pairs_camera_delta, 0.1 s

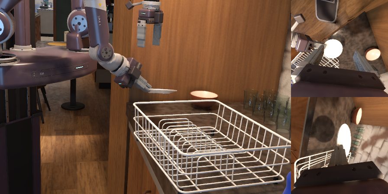R 3 -33 1251, 65 50 58, 39 -87 32, 2. L 13 -202 1313, -6 96 26, 54 -19 82, 94. Camera 454, 6 -96 -26

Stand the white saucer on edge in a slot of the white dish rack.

R: position x=+12 y=-33 z=-37 rotation rx=-8.9 ry=-2.8 rz=-1.2 grip=-2 | L: position x=+0 y=+0 z=+0 rotation rx=+0.0 ry=+0.0 rz=-0.1
